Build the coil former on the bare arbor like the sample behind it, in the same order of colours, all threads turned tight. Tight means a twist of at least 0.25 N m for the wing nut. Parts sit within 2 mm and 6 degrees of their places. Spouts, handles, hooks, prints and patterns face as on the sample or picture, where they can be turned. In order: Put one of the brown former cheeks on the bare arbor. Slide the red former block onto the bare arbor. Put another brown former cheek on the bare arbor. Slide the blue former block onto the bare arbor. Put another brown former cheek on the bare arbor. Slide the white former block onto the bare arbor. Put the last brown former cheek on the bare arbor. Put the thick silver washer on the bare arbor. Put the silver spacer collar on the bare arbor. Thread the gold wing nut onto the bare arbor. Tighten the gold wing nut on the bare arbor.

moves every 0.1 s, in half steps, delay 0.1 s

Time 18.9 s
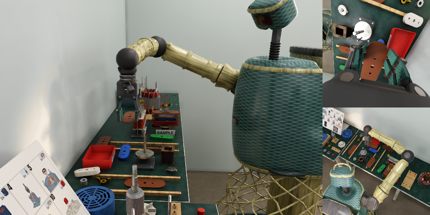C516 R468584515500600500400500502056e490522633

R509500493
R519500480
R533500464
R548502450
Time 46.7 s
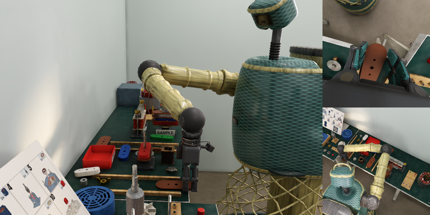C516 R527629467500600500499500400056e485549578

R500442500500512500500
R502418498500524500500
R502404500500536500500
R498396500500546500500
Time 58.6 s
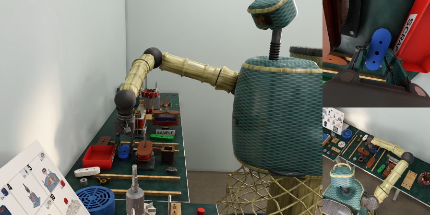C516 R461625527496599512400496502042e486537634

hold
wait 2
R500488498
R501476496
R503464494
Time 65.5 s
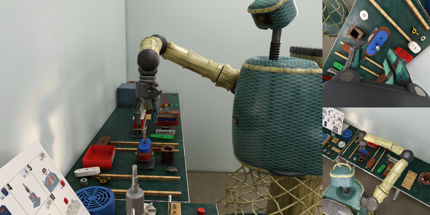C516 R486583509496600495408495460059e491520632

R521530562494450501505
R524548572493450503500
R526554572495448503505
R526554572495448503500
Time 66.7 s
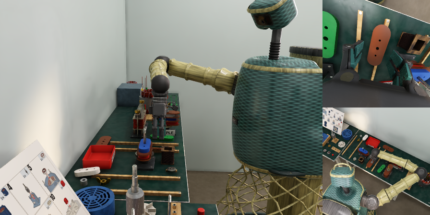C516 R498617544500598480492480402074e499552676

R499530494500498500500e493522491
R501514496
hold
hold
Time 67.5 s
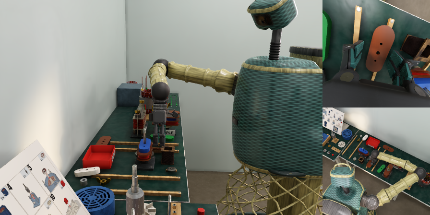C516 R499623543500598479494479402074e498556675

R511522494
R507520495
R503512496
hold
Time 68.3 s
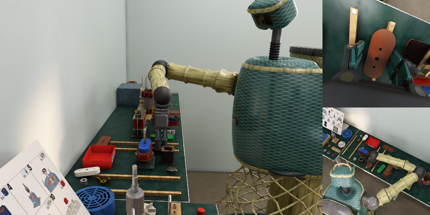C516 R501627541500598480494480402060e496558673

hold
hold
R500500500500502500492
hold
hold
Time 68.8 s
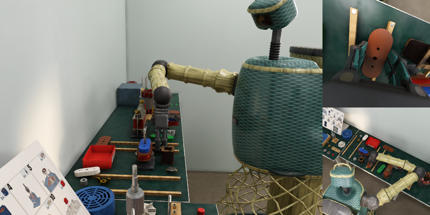C516 R501627541500598480494480402056e496558672

R500488502
R499474504
R499448504500510498500
R496428497503524494500e503464496
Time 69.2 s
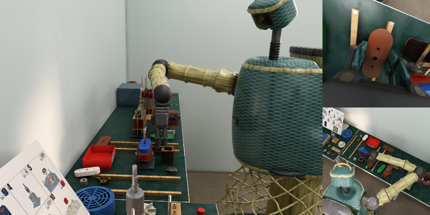C516 R501625542500598480493480402056e497556673

R490420474506536489500
R481420453508546487500
R474422440508552487500
R473424434508552489500
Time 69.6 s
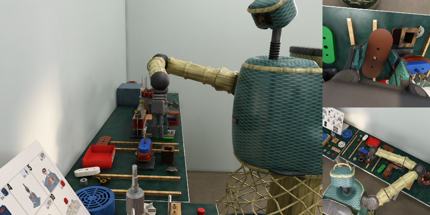C516 R498608537502599483467485407056e495546667

R473426434508552489500
R473426434510552489500e487446423
R475426434509552491500e491448422
R475430434509552493500
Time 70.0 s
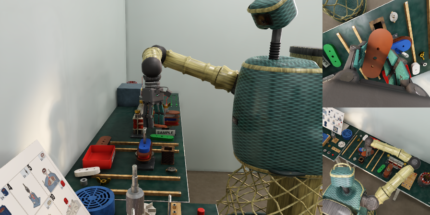C516 R493594525505599488436494424056e491533650

R475440438509552493500
R478456444509552493500
R482482457511552494500
R485508465511550494500
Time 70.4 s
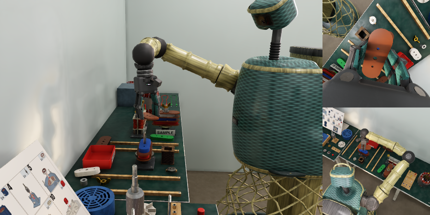C516 R487579510509599493409505459056e491522634

R491532477511546495500
R496546487508542497500
R499542496507530497500
R500530498504518499500
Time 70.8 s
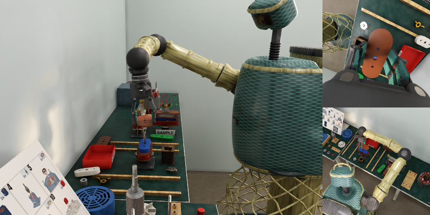C516 R485584504511599498401511494056e490519625

R500516500
R500504500500502500500
hold
hold
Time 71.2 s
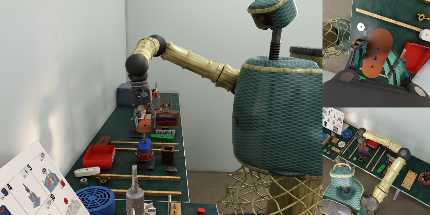C516 R485588504512599499401512503056e490520624

hold
R502502500
R502506500
R500510500
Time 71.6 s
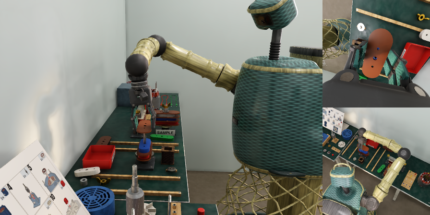C516 R485589504512599499401512503056e490520624

R500510500
R500510500
R500510500
R500510498
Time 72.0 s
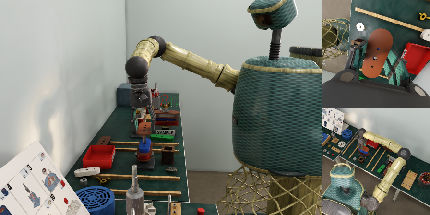C516 R484591504512599499401512503056e489521624

R500510498
R500510500
R500510500
R500508500
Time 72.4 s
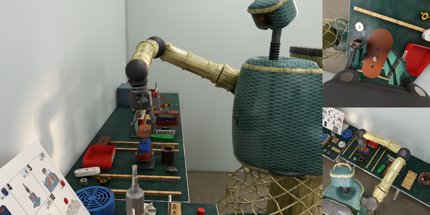C516 R484593504512599499401512503056e489522624

R500508500
R500508500
R502508500
hold
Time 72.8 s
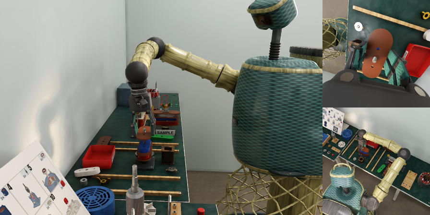C516 R484595504512599499401512503056e489523624

hold
hold
R500508500
R500518498
R500524498
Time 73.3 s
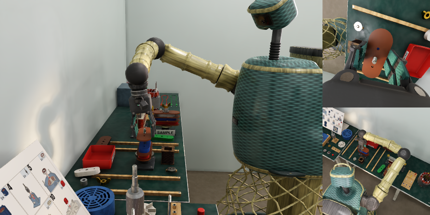C516 R484597504512599499401512503056e488524624

R500524500
R500528500
R500532500e492520499
R500526500e494516499
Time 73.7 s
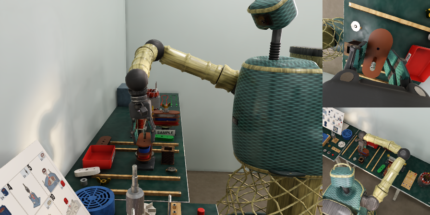C516 R484603504512599499401512503056e487526623

R500516500e496510499
hold
hold
R500500500
hold
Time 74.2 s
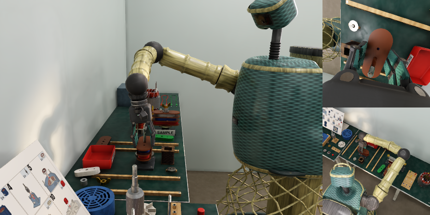C516 R484606504512599499401512503056e486529623

R502500500500500500511
hold
hold
hold
R498498500
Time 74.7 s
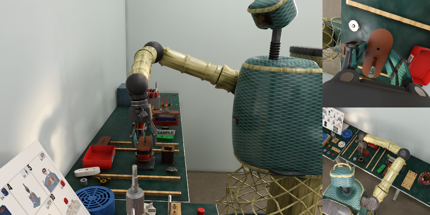C516 R484606504512599499401512503067e486529623

R498488500
R498472500500498500500
R498448500498486502500
R496428499496470501500
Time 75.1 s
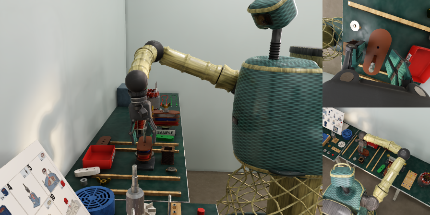C516 R484604504512599499401512502067e487528623

R492424497494458501500
R483434492493452503497
R468462483493448503500
R453492477493446503496
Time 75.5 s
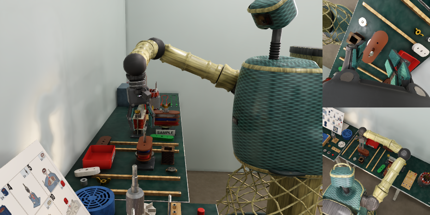C516 R482588503511599498404510473066e488524624

R441514473493446503500
R436524471493448503497
R432534468495448505500
R428540467495448505497
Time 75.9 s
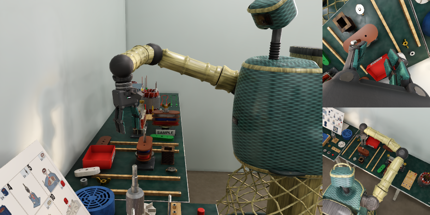C516 R468590497510599497426505433059e485531618

R426546465493446505500
R422550465493446505497
R422552465493448505500
R422552465495448505500
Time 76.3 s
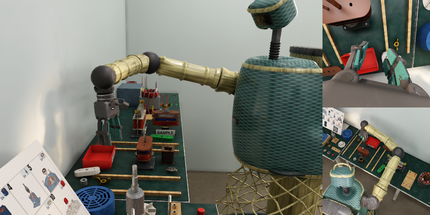C516 R451600490509600496458500409053e482541608

R428548467495450505500
R438544471495458505497
R454532479497470506500
R471520488497482504500
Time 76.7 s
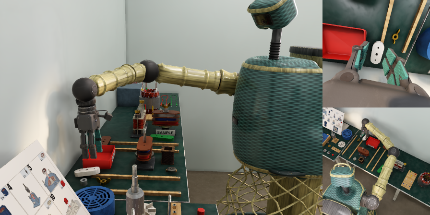C516 R436610483508600495492496400050e481550597

R487506492497492504500
R496502497500498502500
hold
hold
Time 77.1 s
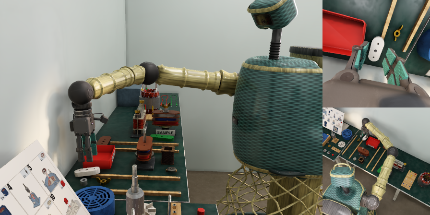C516 R434611482507600495498495400050e481553594

hold
R500502500498500500500
R498506498496500499500
R498510498
R500510498
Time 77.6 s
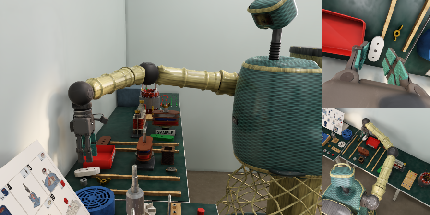C516 R433612482507600494498494400050e481553594

R502510498
R502512498
R502512500
R502510500
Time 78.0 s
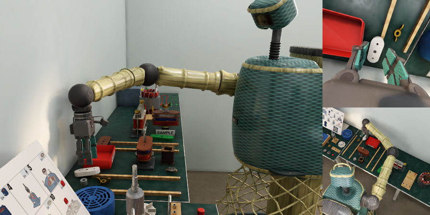C516 R434614481507600493498493400050e481555594

R502510500
R500510498
R500510498e498514498
R502510498
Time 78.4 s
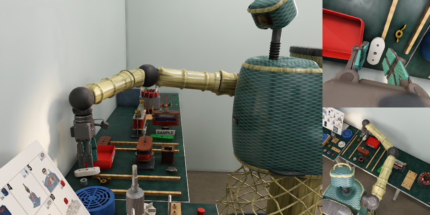C516 R434617481507600493498494400050e481556594

R502512500
R500510500
R502510498
R502512498
